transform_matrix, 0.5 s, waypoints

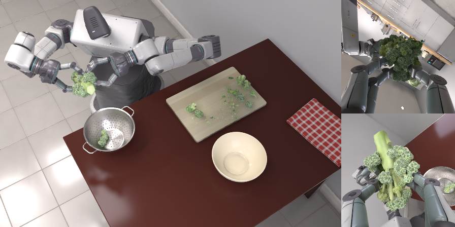R 681 95 482, -6 91 -42, 51 -33 -79, 43, tips 0 -40 145, 12 18 147, -12 23 146. L 659 141 507, 65 -75 -13, 62 61 -49, 24, tips 0 25 144, 12 -24 146, -12 -7 146. Camera 1453 614 1587, -54 -11 -83, -23 97 2
right matrix: 0.856 0.513 -0.063 0.681 0.263 -0.328 0.907 0.095 0.445 -0.793 -0.416 0.482; gripper: 0.043; thumb: 0.000 -0.040 0.145; index: 0.012 0.018 0.147; middle: -0.012 0.023 0.146
left matrix: -0.449 0.616 0.647 0.659 -0.242 0.613 -0.752 0.141 -0.860 -0.494 -0.126 0.507; gripper: 0.024; thumb: 0.000 0.025 0.144; index: 0.012 -0.024 0.146; middle: -0.012 -0.007 0.146

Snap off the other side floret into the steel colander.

right matrix: 0.855 0.514 -0.065 0.681 0.265 -0.325 0.908 0.095 0.446 -0.793 -0.414 0.482; gripper: 0.028; thumb: 0.000 -0.006 0.135; index: 0.012 -0.008 0.136; middle: -0.012 -0.004 0.135
left matrix: -0.451 0.635 0.627 0.658 -0.246 0.587 -0.772 0.156 -0.858 -0.502 -0.108 0.505; gripper: 0.009; thumb: 0.000 -0.003 0.131; index: 0.012 -0.001 0.137; middle: -0.012 0.016 0.133
